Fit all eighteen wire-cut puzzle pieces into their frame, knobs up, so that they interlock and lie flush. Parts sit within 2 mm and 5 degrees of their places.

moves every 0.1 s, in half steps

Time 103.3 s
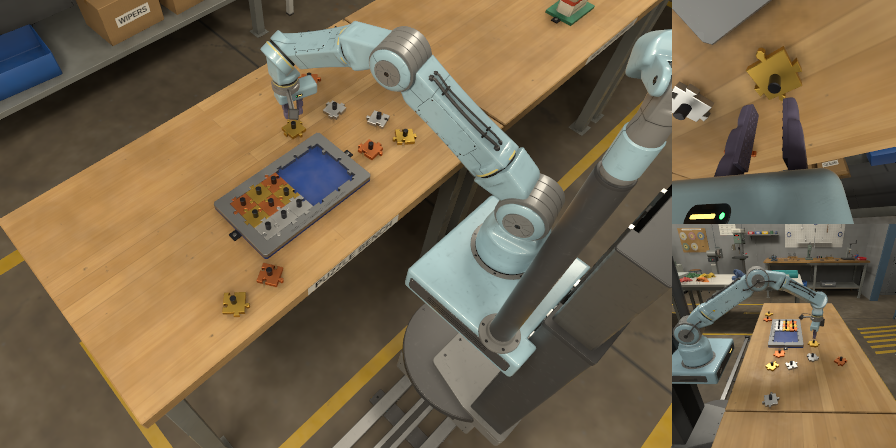C557 R470747496500600500411500455026e532666454

hold
hold
R500506494
R501514493
R500524494
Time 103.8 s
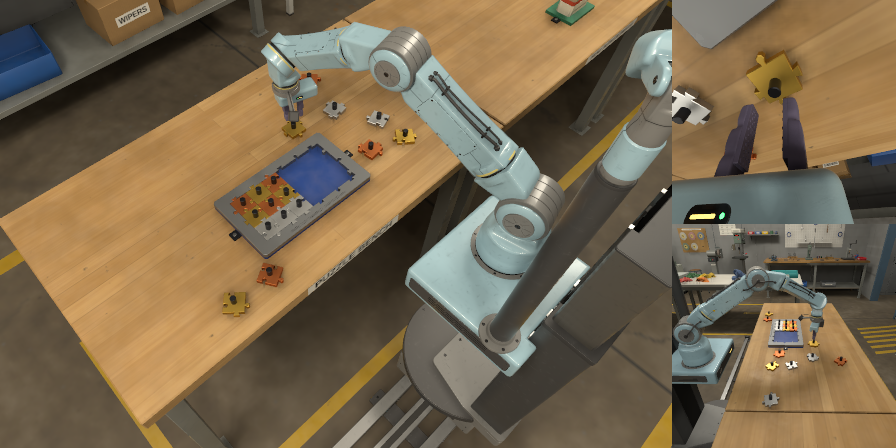C557 R470749496500600500410500456026e532666454

R501530499
R503532500
R504528501
R504522501
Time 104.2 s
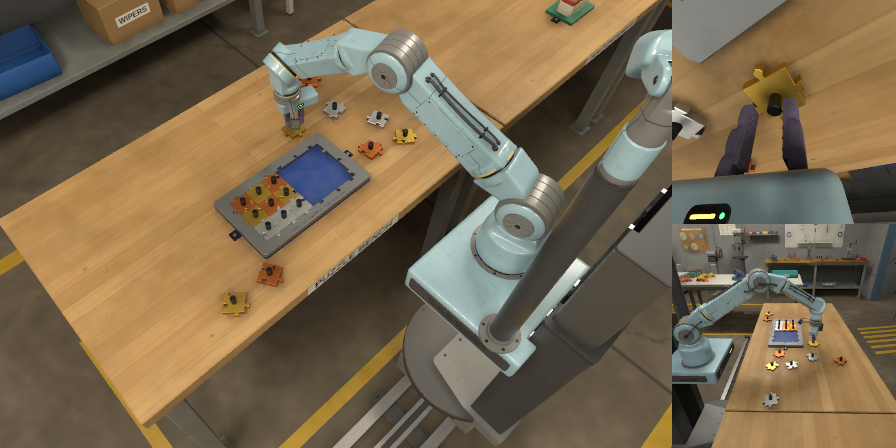C557 R471755496500600500410500455026e531669455

R504514501500502500474
hold
R501500501500500500500
hold
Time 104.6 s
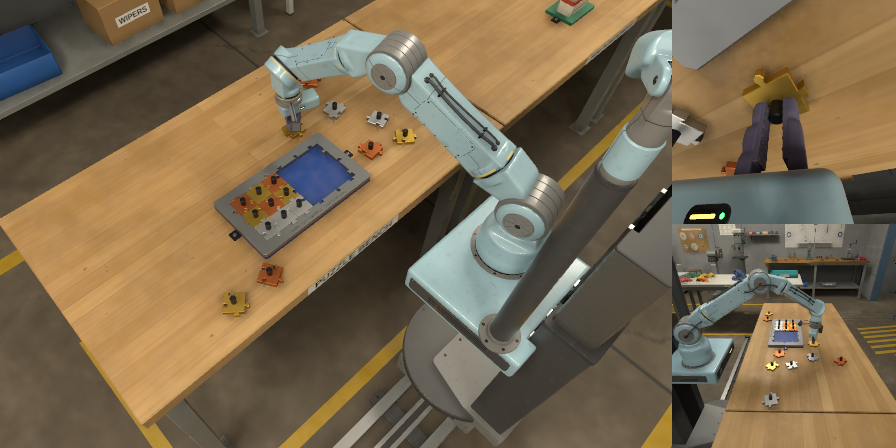C557 R471757496500600500410500456013e530669455

hold
R500500500
R500498500
R500486500
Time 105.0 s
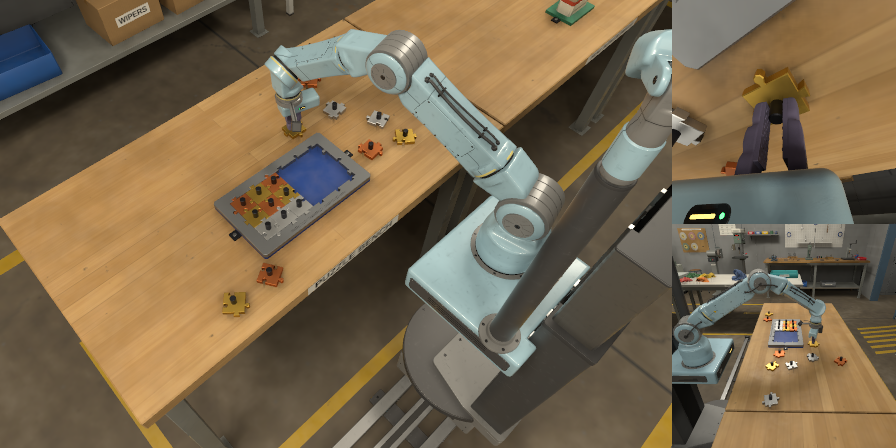C557 R471757496500600500410500456013e531669455

R500468497500498500500
R504446484500486500500
R510436467500472500500
R514444452500458500500
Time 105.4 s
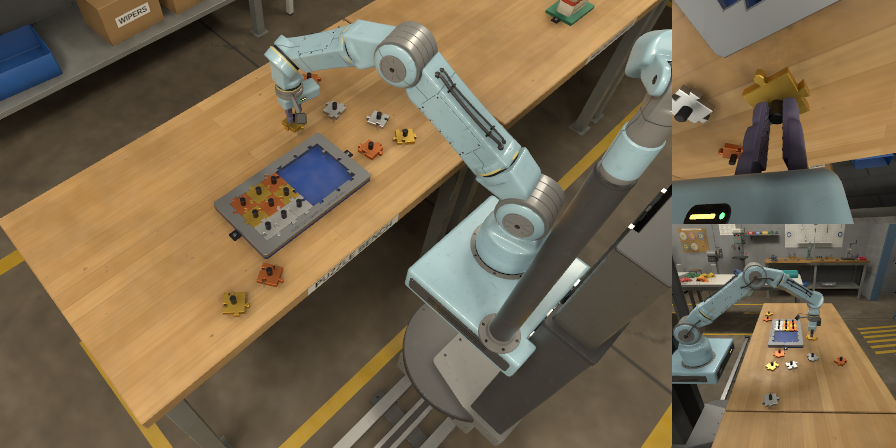C557 R473745491500600500418500443013e534662452

R516466440499450499500
R518482436499448499500
R518488436500448500500
R519494435500448500500
